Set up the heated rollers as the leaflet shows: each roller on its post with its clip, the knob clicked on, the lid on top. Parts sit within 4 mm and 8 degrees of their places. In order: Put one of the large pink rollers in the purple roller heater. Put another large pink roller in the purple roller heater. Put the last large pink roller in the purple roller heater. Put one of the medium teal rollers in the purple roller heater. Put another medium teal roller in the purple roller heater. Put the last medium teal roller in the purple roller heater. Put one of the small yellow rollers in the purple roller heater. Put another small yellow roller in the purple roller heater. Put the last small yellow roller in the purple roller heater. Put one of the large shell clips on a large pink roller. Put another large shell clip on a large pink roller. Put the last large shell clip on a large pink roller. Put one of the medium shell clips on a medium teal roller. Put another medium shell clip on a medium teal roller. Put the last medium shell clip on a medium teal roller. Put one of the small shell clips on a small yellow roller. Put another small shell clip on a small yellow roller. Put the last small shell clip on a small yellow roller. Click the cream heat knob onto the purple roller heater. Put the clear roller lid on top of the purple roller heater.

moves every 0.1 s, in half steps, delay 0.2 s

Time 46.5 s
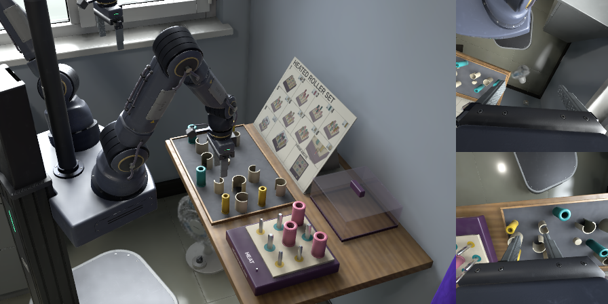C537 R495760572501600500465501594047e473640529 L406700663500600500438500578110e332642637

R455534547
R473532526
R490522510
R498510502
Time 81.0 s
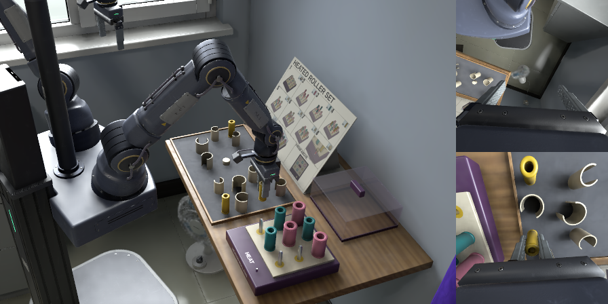C537 R530775564501600500465500594023e492653540 L406700663500600500438500578110e332642637

R511412463
R520432435
R529450412
R533466396
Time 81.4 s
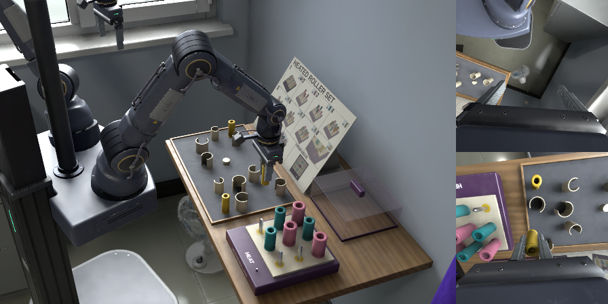C537 R531756559501600500465500594023e481645533 L406700663500600500438500578110e332642637

R534478392
R534488392500500500500
R534492392
R534494392
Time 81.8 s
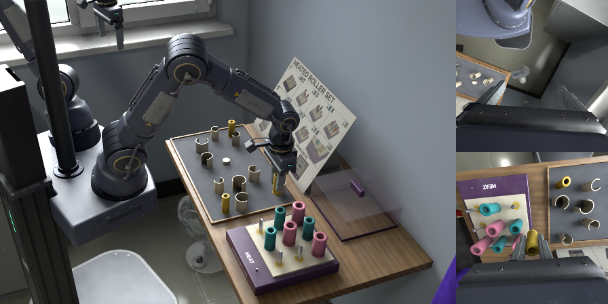C537 R538749539500600500465500594023e477643525 L406700663500600500438500578110e332642637

R534494392
R534496392
R531502396
R526514415
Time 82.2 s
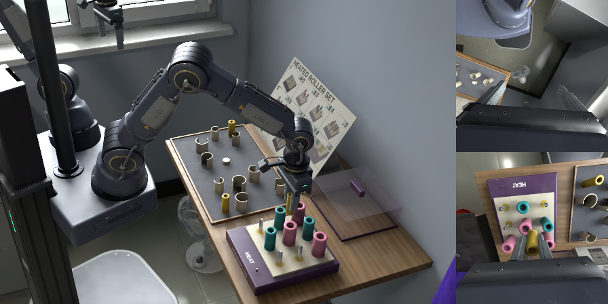C537 R546748517500600500465500594023e480646520 L406700663500600500438500578110e332642637

R520526437
R510526465
R503518486
R498508498
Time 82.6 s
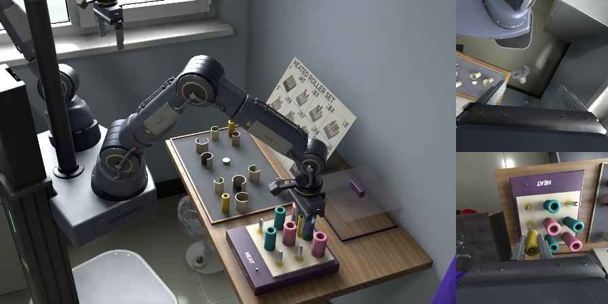C537 R551752501500600500465499594023e485652516 L406700663500600500438500578110e332642637

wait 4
R498498502
hold
hold
hold
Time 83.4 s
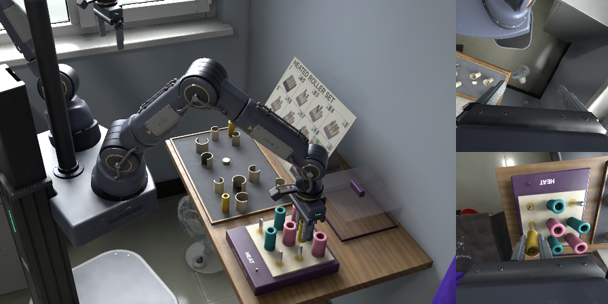C537 R551754500500600500465500594023e487653516 L406700663500600500438500578110e332642637

R498516500
R498532500500500502500
R498544500
R498546500
R496554499
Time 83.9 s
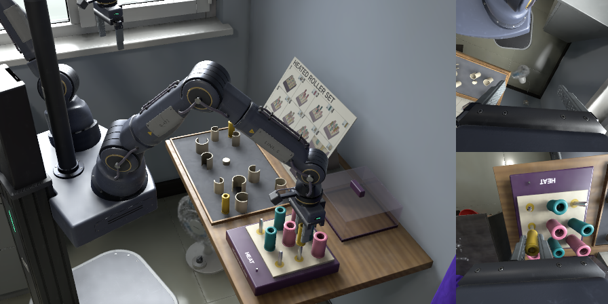C537 R551758500499600500465500594023e489655515 L406700663500600500438500578110e332642637

R498558500
R498546500
R498524500500500498514
R498508500
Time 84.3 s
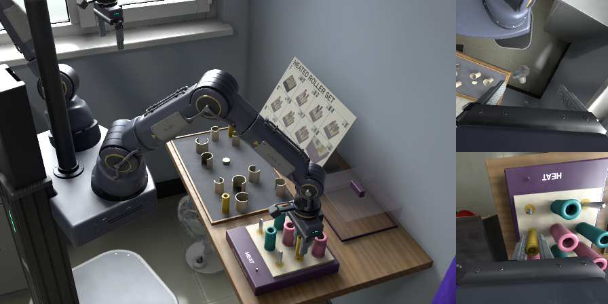C537 R551770500499600500465500594023e493660515 L406700663500600500438500578110e332642637

R500502500
hold
hold
hold
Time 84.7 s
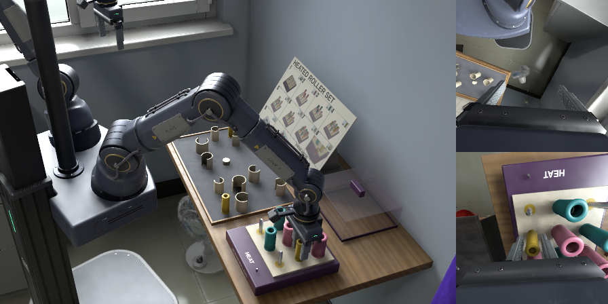C537 R551772500500600500465500594037e495661514 L406700663500600500438500578110e332642637

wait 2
R498470500
R496442501
R495424503
R488428510
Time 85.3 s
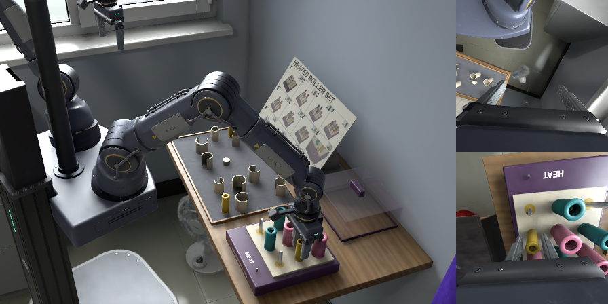C537 R551769500500600500465500594037e494661515 L406700663500600500438500578110e332642637

R470442531
R447462557
R429482576
R422496583
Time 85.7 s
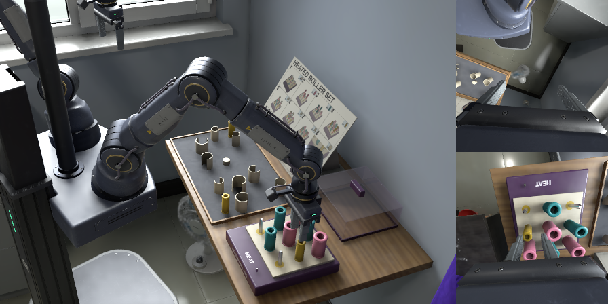C537 R548756504500600500465500594037e487653516 L406700663500600500438500578110e332642637

R421504587
R421506585
R421506585
R421504587
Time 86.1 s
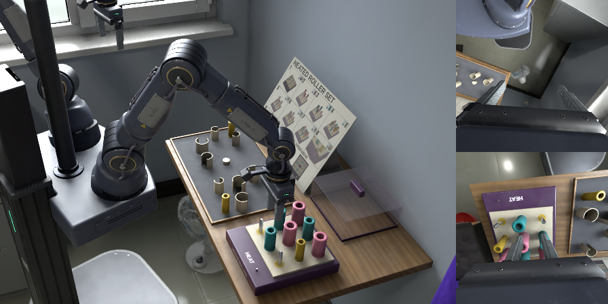C537 R532756521500600500465500594037e476644520 L406700663500600500438500578110e332642637

R423504585
R421508585
R426516582
R429524578
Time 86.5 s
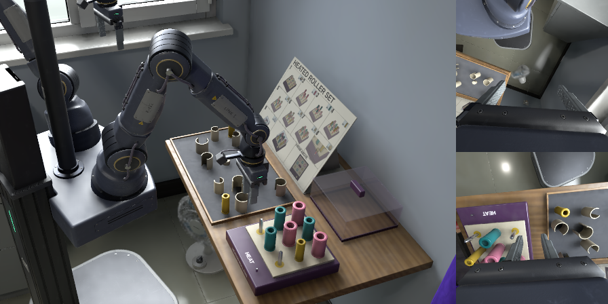C537 R516757539500600500465500594037e469639522 L406700663500600500438500578110e332642637

R442538562
R457546545
R477540524
R490526510
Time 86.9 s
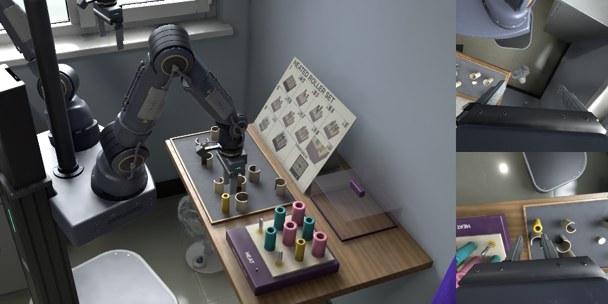C537 R503763553500600500465500594037e469639526 L405700663500600500438500578110e332642637

hold
R498502498
hold
hold
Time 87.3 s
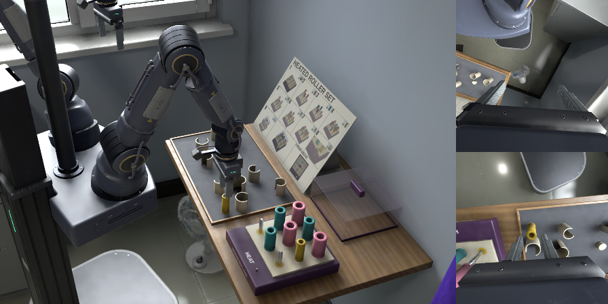C537 R501768556500600500465500594037e474640530 L406700663500600500438500578110e332642637

hold
hold
R500500498
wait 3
R498522498
R500546498e543524520
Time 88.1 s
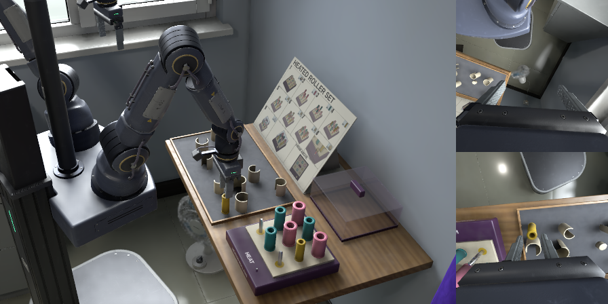C537 R502768555500600500465500594037e474641530 L406700663500600500438500578110e332642637

R500562498
R500556500
R498540500
R498520500500500498479
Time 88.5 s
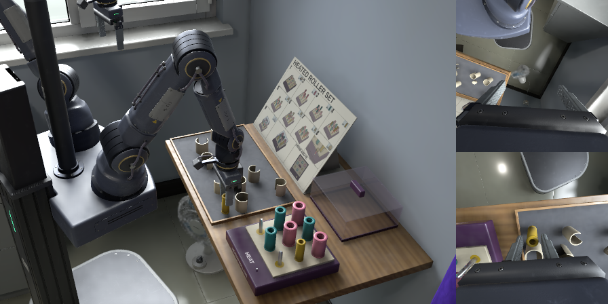C537 R502777555499600500465500594037e481645534 L406700663500600500438500578110e332642637

R498508500
R498504500
hold
hold
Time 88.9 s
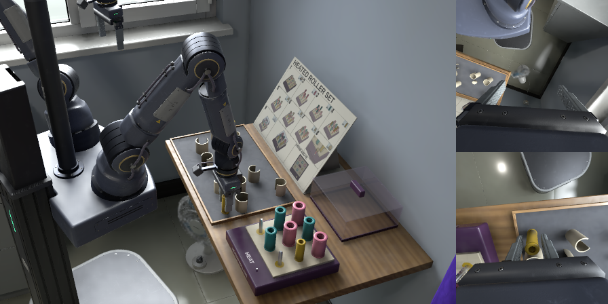C537 R502782555500600500465500594037e486648538 L406700663500600500438500578110e332642637

hold
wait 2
R498474498500500500490
R498448498
R498420498
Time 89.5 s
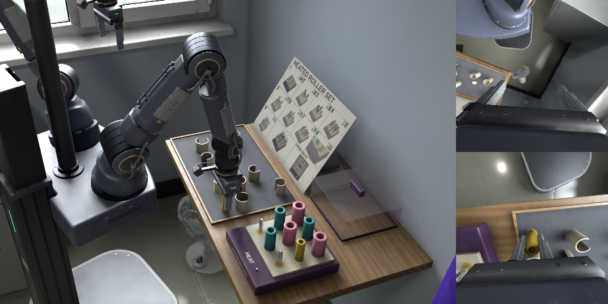C537 R502782555500600500465500594024e486648539 L406700663500600500438500578110e332642637

R498404498
R506406491
R516416479
R535434456
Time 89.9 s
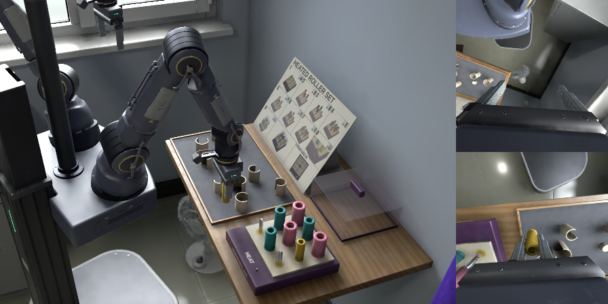C537 R502768555500600500465500594024e474641529 L406700663500600500438500578110e332642637

R550446438
R559462425
R564474420
R564484416
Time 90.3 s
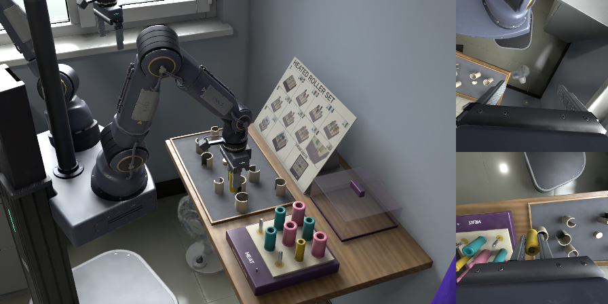C537 R508753547500600500465500594024e462637521 L405700663500600500438500578110e332642637

R564494420
R550510436
R535522456
R519522475
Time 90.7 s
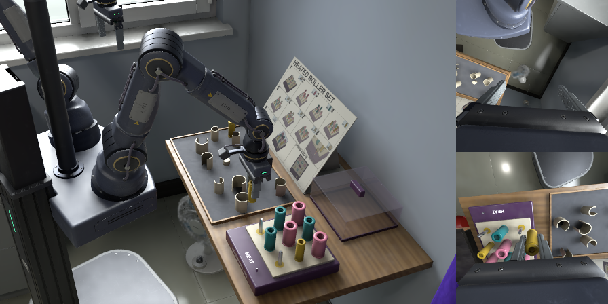C537 R522749531500600500465499594024e465638520 L406700663500600500438500578110e332642637

R506516491
R500508498
hold
hold
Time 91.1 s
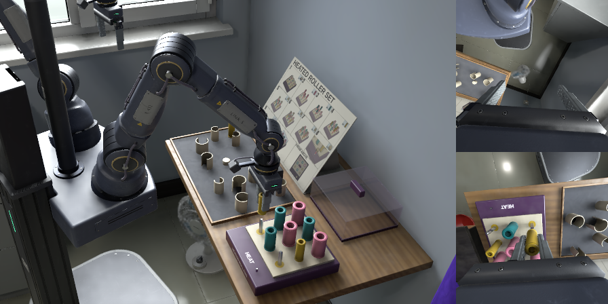C537 R527754525500600500465500594024e470641521 L406700663500600500438500578110e332642637

hold
R498516502
R500534502
R500546500
R498546500
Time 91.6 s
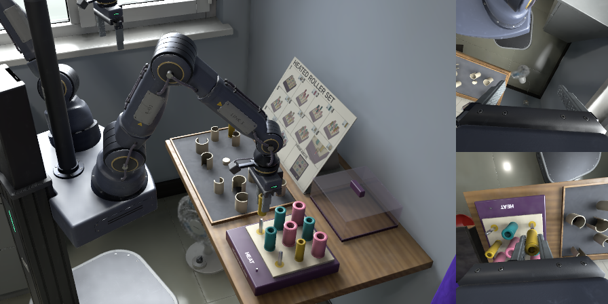C537 R527755525500600500465500594024e471641521 L406700663500600500438500578110e332642637

R496554499
R498558500
R500546500
R500526500500500498513
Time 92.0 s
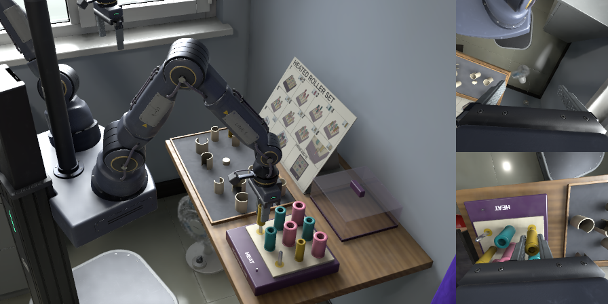C537 R527765525500600500465500594024e478645522 L406700663500600500438500578110e332642637

R498510500
hold
hold
hold
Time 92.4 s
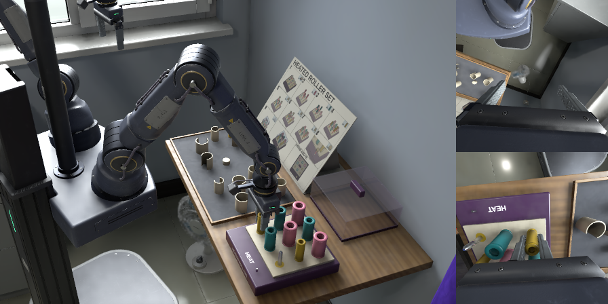C537 R527772525500600500465500594024e483648523 L406700663500600500438500578110e332642637

hold
hold
R498472500
R498446500
R498426502500498500500
